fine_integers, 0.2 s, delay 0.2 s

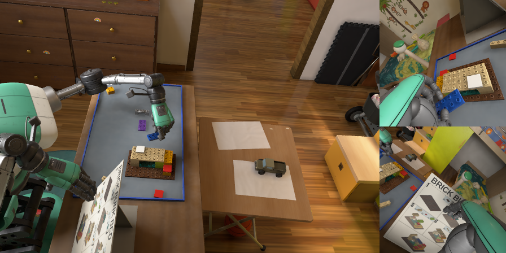R 423 -206 1032, 0 0 -100, 100 0 0, 96, tips 15 -12 123, 21 106 124, 4 106 125, -13 107 122, -28 104 102. L 656 162 870, 0 -1 -100, -40 92 -1, 11, tips 17 -28 107, 18 -63 109, 7 -45 63, -10 -43 56, -22 -42 51. Base. Camera 648 -717 1821, 10 70 -71, 99 -3 11
42316,-20602,103235,-22209,-22214,16,9600,1495,-1204,12306,2112,10565,12424,395,10633,12532,-1255,10668,12163,-2814,10436,10223,65605,16176,86961,6466,-30698,110,1070,1705,-2839,10733,1755,-6320,10863,662,-4499,6276,-989,-4303,5601,-2197,-4171,5069,0,0,0

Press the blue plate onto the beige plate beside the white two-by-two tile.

42308,-20614,103236,-22208,-22214,7,9600,1492,-1200,12307,2112,10562,12425,393,10631,12533,-1256,10665,12164,-2814,10434,10224,65304,12672,87056,1624,-31254,190,0,1695,-3640,10317,1955,-5225,10264,663,-4501,6268,-1005,-4285,5588,-2152,-4177,5099,4,-2,-1
